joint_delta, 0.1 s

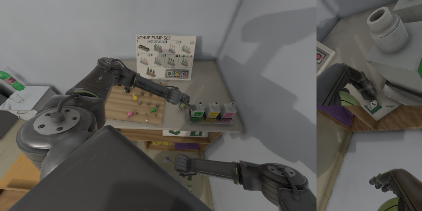R joints 57 2 -125 93 -135 95 -82, 241 -76 686, -36 -56 -75, 91 -4 -40, 96, tips 15 -12 123, 21 106 124, 4 106 125, -13 107 122, -28 104 102. L joints 70 45 -103 100 27 -52 83, 522 186 815, 4 -2 -100, -100 3 -4, 23, tips 15 -28 124, 24 -66 125, 7 -65 125, -10 -40 66, -22 -39 60. Torso joints 458. Base. Head 37 53. Camera 82 47 1418, 47 36 -80, 61 -79 0

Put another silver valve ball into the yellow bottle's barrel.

Rt500500500i500500500r500500500 L499500500502498499502494t500495500i500505500m500504500r500500499l500500500 B500500500
